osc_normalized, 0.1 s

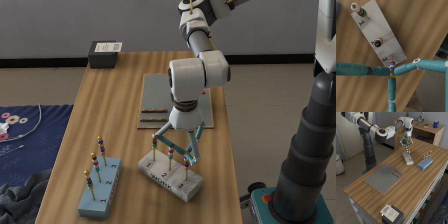R 465 149 937, -1 0 -100, -97 26 1, 9, tips 0 -10 167, 10 6 167, -10 6 167. Base. Camera 552 836 1729, -4 -75 -66, -100 9 -4

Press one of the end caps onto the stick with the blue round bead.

[0.000, 0.000, 0.000, 0.000, 0.000, 0.000, 0.86, 0.000, -0.010, 0.002, 0.009, 0.001, 0.001, -0.009, 0.000, 0.001, 0.000, 0.000, 0.000]
